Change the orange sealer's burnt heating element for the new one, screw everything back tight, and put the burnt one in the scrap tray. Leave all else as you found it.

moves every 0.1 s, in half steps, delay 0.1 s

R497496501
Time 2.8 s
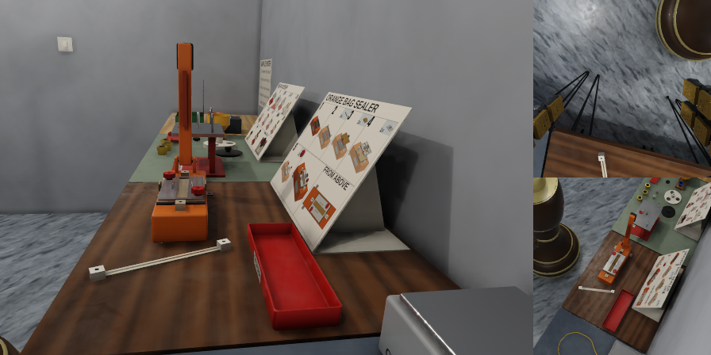C516 R368519353500600500451500587132e322372406

B502497500
B507489500
B514478500
B521468500
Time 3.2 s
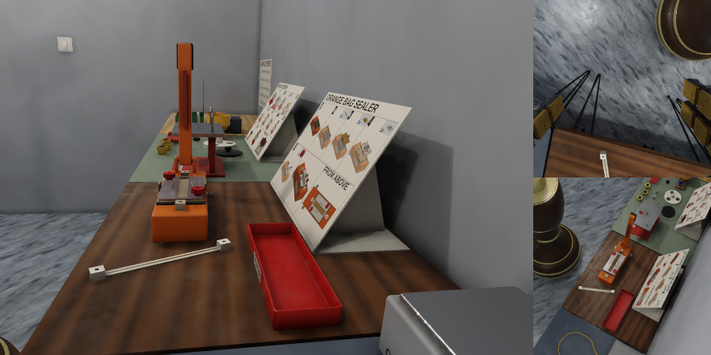C516 R371519352500600499451501587132e324372405

B526460500
B530453501
B533448501
B534447500
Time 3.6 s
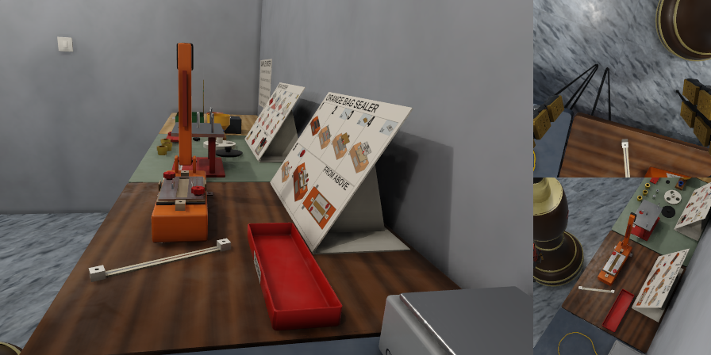C516 R391519342500600500451500587132e342373395

B534448500
B532451501
B528456501
B523464500
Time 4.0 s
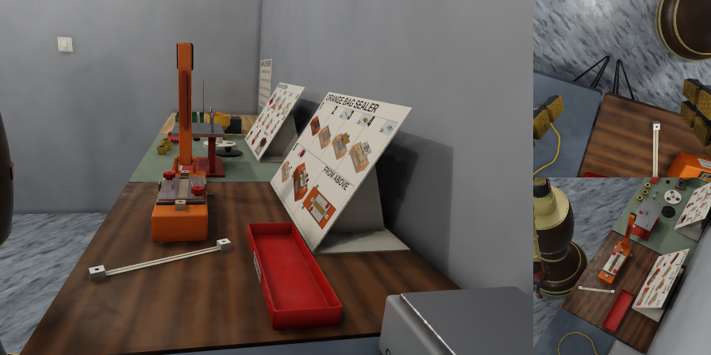C516 R414519330500600500451500587132e365372384

R493496501 B517474500
B510485500
hold
hold
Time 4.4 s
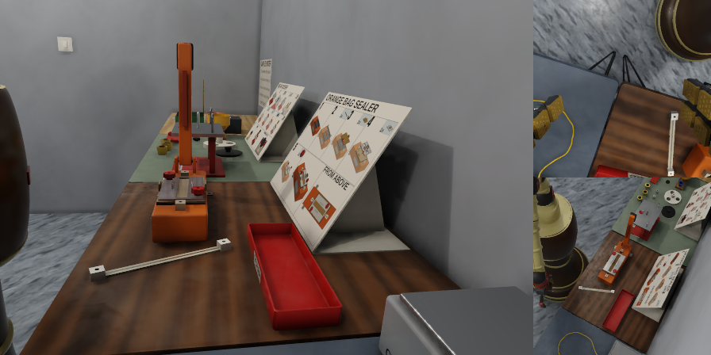C516 R424519324500600500451500587132e377372377

hold
hold
hold
hold
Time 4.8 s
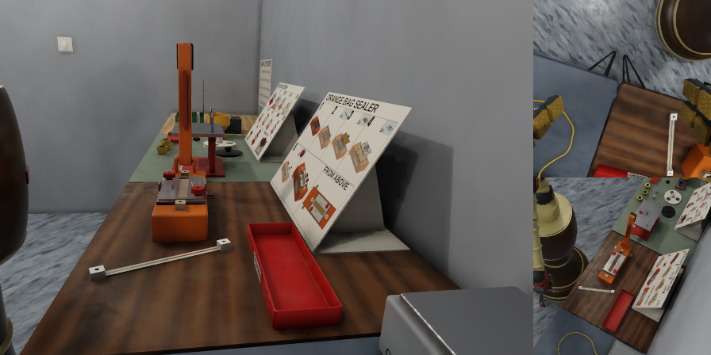C516 R424519324500600500451500587132e378372377

hold
hold
R504498517500500500460
R514502536500502500460
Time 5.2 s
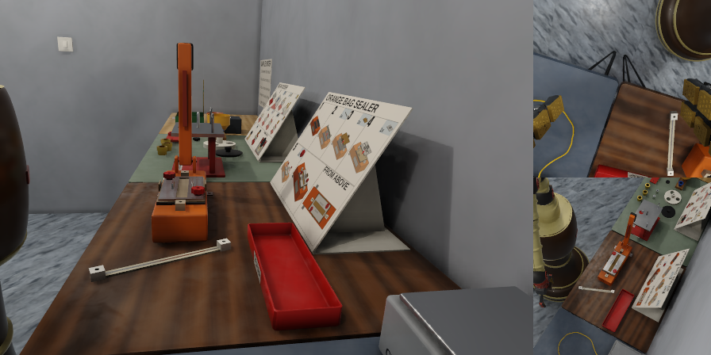C516 R424519325500600500451500587132e378372377

R525506560500504500460
R531508577
R537508590500502500460
R537508595501504498460
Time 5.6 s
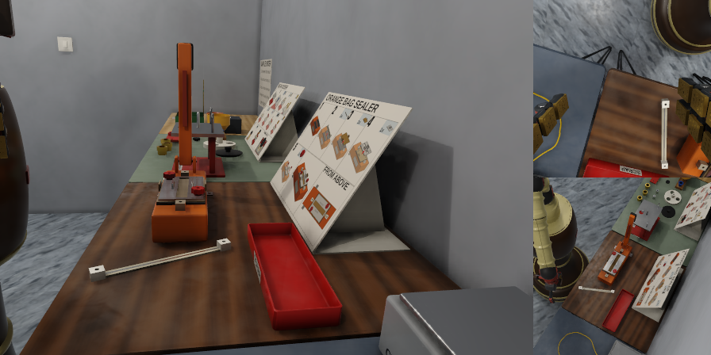C516 R430521339499600499453500588120e380372382

R539510596501504498460
R539510596503504499460
R541508596503504499460
R541508596501506498460
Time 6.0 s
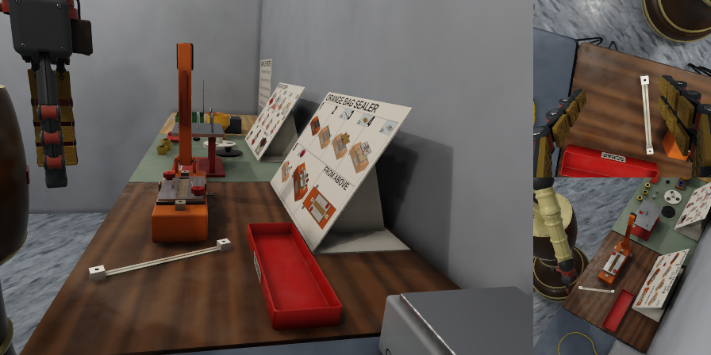C516 R439524360499600499456501590084e385371391

R539508596501504498461
R539510596503504499500
R541510596503504499500
R541510596503504499500
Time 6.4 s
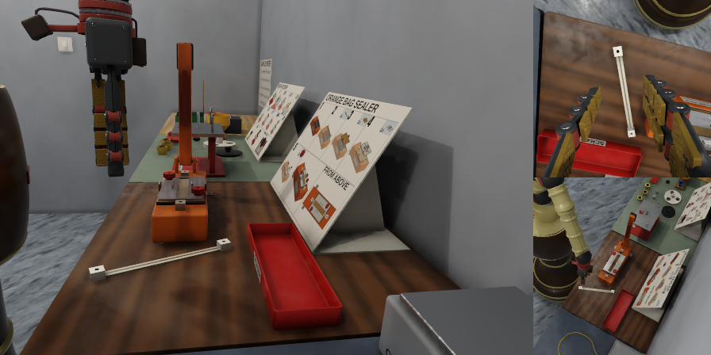C516 R449527383499600499459501591043e392373403

R541508596503504497500
R541510596503506497500
R541510596
R541508596503504499500
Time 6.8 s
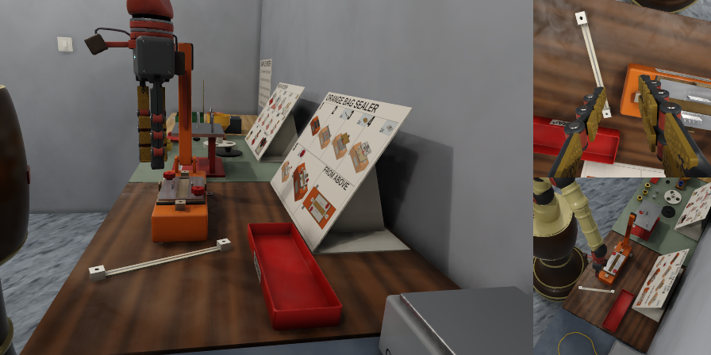C516 R457530402500600499462501593040e397375410

R541508592503504499500
R536506581501504498500
R525504562
R516502541503502499500
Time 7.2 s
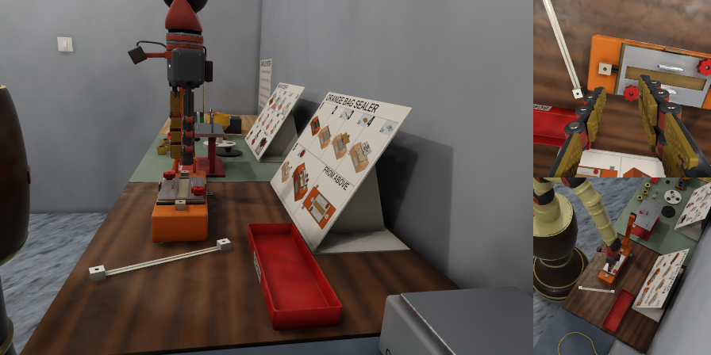C516 R466532422500600498465501594040e404379421

R505500519
hold
R500496500
hold
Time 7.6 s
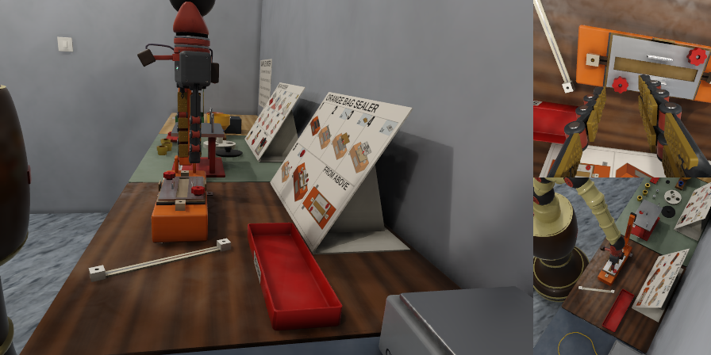C516 R467532424500600500465500594040e405379422

hold
hold
R497494501
R496492500
hold
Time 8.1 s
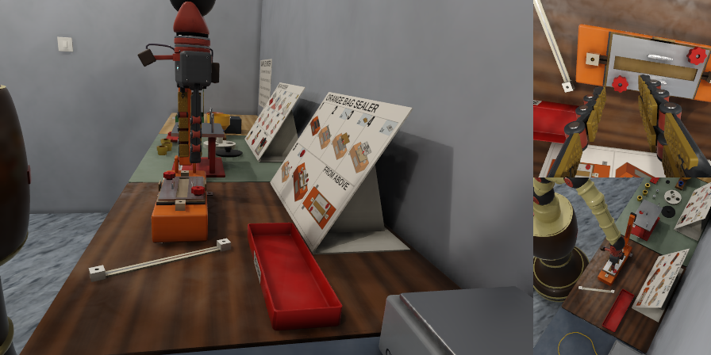C516 R467532424500600500465500594040e404379422

hold
hold
R502512501500500500493
R504528501
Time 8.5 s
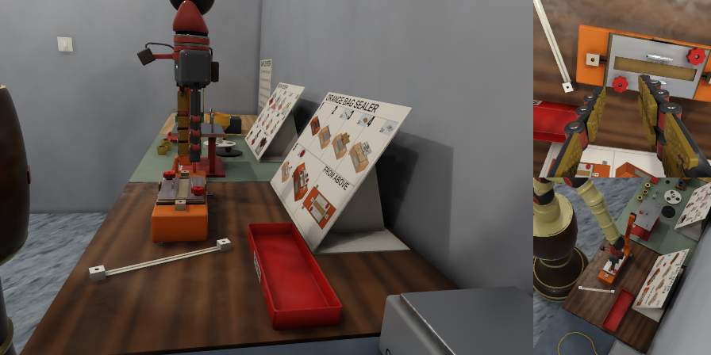C516 R467533424500600500465500594040e405380422

R506544500
R508552501
R506548500
R504538501
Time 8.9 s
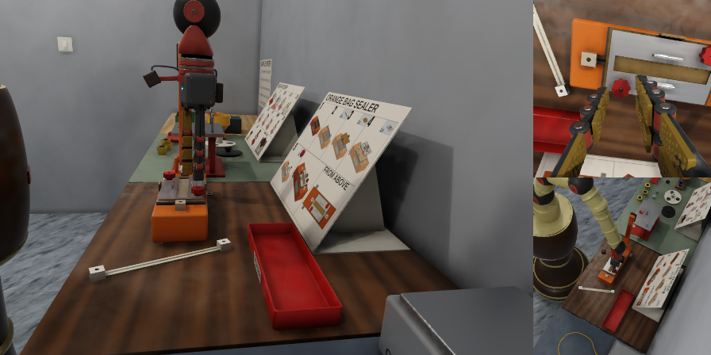C516 R470544424499600500465500594033e412387422

R498528499
R496522500
R497512501
hold
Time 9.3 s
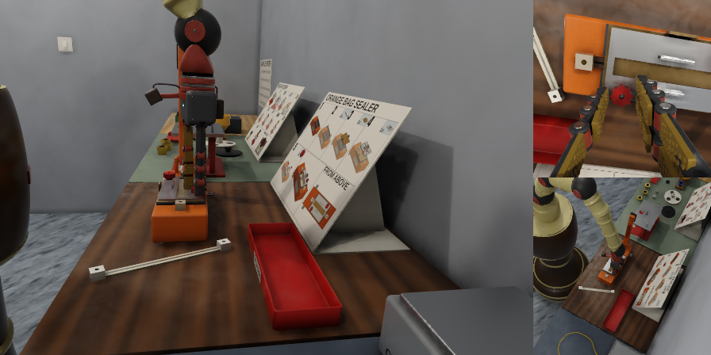C516 R470550424500600500465500594033e415391422

hold
R497496501500500500485
hold
hold
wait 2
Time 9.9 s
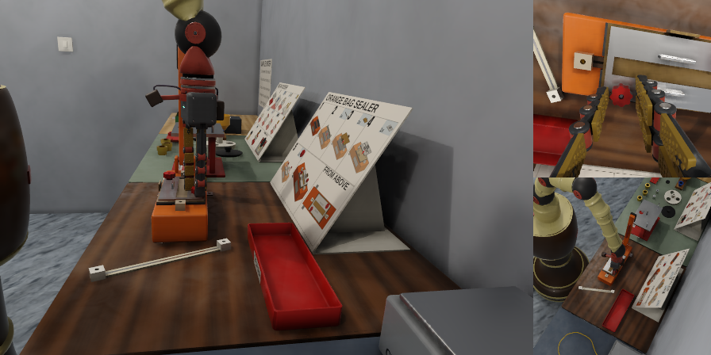C516 R470550424500600500465500594030e416391423

hold
hold
hold
hold
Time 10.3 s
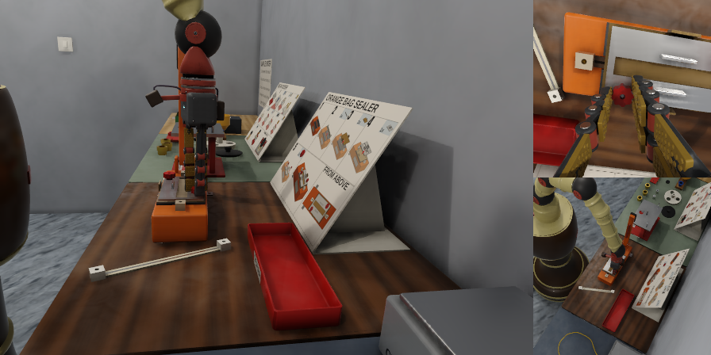C516 R470550424500600500465500594024e416391423

hold
R497496503500460500500
R497496503500420500500
R495496502501402498500
R495496502502400501500
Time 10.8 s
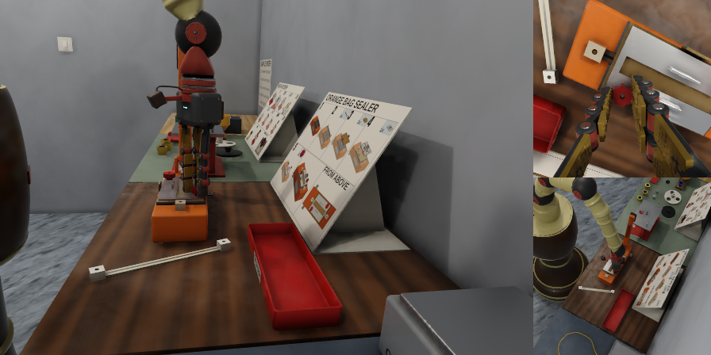C516 R470550424500600500427501568024e415391423

R495496502500400500500
R495496502500400500500
R495496502500400500500
R495496502500400500500
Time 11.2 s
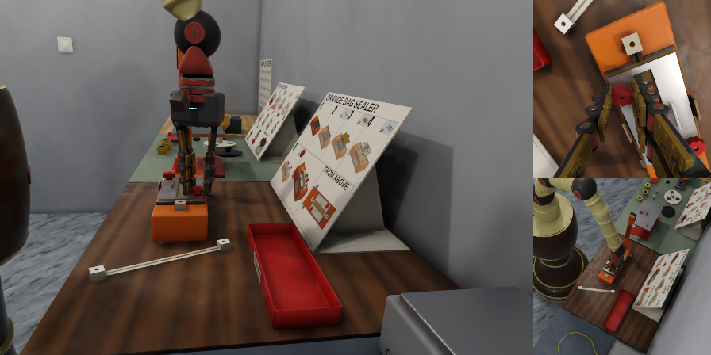C516 R470550424501600500400501501023e415391423

R495496502499400502500
R495496502499402502500
R496496500502402501500
R496496500502400501500
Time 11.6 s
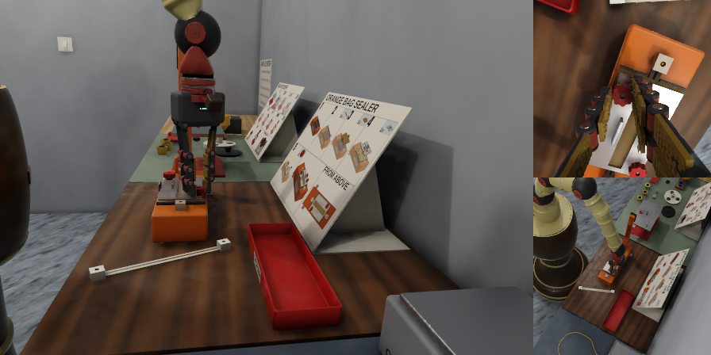C516 R470550424500600499419500441023e415391423

R496496500500400500500
R496496500500408500500
R496496500500442500500
R496496500500478500500
